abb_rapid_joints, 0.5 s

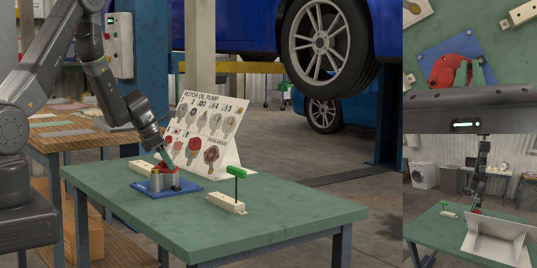R joints -23 48 105 -76 20 -66, 595 127 885, 45 -17 -88, -35 -94 0, 9. Torso joints 494. Base. Camera -172 -1338 1298, 51 84 -19, 86 -52 -1
MoveAbsJ [-22.7,48.4,104.7,-75.9,19.9,-65.8], vmax, fine, tool0;
g_MoveTo 8.8;
Set_torso [493.6];
Set_base [0.0,0.0,0.0];

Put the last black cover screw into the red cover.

MoveAbsJ [-22.5,48.4,104.8,-76.6,19.5,-65.7], vmax, fine, tool0;
g_MoveTo 23.8;
Set_base [0.0,0.1,0.0];
